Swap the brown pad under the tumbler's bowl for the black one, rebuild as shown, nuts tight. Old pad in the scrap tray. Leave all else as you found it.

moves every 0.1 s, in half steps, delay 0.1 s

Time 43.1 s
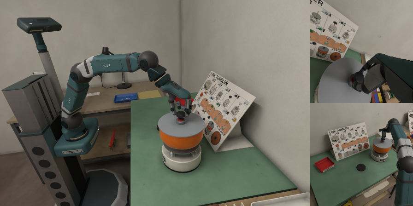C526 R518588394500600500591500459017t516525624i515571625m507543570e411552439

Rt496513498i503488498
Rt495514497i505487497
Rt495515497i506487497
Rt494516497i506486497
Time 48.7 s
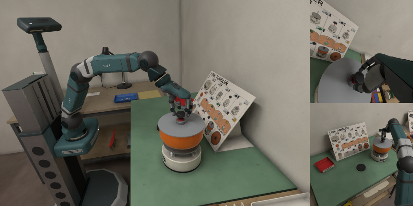C526 R518588394500600500591500458022t515522625i515575626m507543570e411552439

Rt501515497i501485497
Rt498513497
Rt497513497i503488498
Rt495513497i504487497
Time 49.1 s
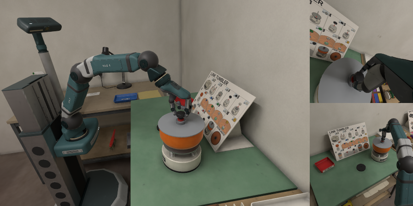C526 R518588394500600500591500459017t515525625i515570625m507543570e411552439

Rt495514497i506487497
Rt494516497i506486497
Rt495517498i506486497
Rt496518498i504485497
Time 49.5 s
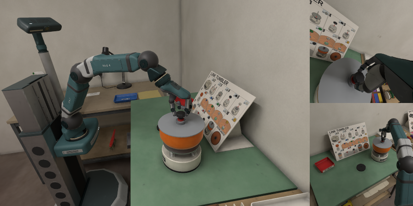C526 R518588394500600500591500458014t506527625i524568625m507543570e411552439

Rt498519498i502485497
Rt501518498i500485497
Rt496504499i504498500
Rt495500499i505502500
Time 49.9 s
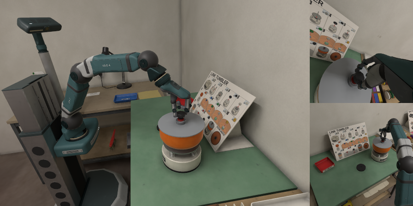C526 R518588394500600500591500458005t498533625i532562625m507543570e410552439

Rt496498499i504504500
Rt502494500i498507500
Rt511491501i489510500
Rt518490501i482509500
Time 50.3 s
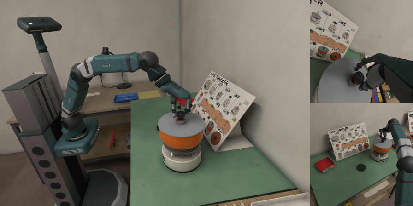C526 R518588394500600500591500458014t499528624i531570625m507543570e411552439

Rt518493500i483506500
Rt512501499i490498499
Rt505509498i496490499
Rt502515498i501485498
